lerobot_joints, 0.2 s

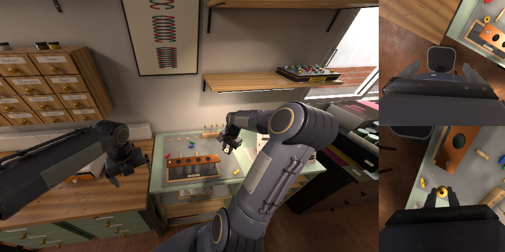R joints 37 13 4 101 -21 57 -125, 363 -460 165, 0 0 -100, 98 20 0, 27. L joints -39 23 -1 97 -16 74 44, 377 20 275, 0 0 -100, 0 -100 0, 110. Torso joints 533. Base. Camera 47 -43 738, 68 -37 -63, -48 -88 0
{"right_j1.pos": 36.8, "right_j2.pos": 12.7, "right_j3.pos": 3.9, "right_j4.pos": 100.8, "right_j5.pos": -21.2, "right_j6.pos": 56.9, "right_j7.pos": -124.6, "right_grip.pos": 25, "left_j1.pos": -39.2, "left_j2.pos": 22.8, "left_j3.pos": -1.1, "left_j4.pos": 96.6, "left_j5.pos": -15.8, "left_j6.pos": 74.0, "left_j7.pos": 44.4, "left_grip.pos": 100, "t1.pos": 533.3, "forward.pos": 0.0, "left.pos": 0.0, "turn_left.pos": 0.0}

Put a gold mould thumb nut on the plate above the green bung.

{"right_j1.pos": 36.0, "right_j2.pos": 10.7, "right_j3.pos": 7.0, "right_j4.pos": 102.0, "right_j5.pos": -22.0, "right_j6.pos": 59.1, "right_j7.pos": -137.9, "right_grip.pos": 19, "left_j1.pos": -39.2, "left_j2.pos": 22.8, "left_j3.pos": -1.1, "left_j4.pos": 96.6, "left_j5.pos": -15.8, "left_j6.pos": 74.0, "left_j7.pos": 44.4, "left_grip.pos": 100, "t1.pos": 533.3, "forward.pos": 0.1, "left.pos": 0.0, "turn_left.pos": 0.0}
